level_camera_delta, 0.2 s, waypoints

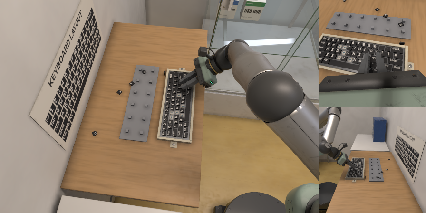R 86 746 522, -74 67 -10, -14 0 99, 15. Base. Camera 1652, -1 87 49, 100 1 0

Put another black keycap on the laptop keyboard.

R496500488500482500485 B500500500
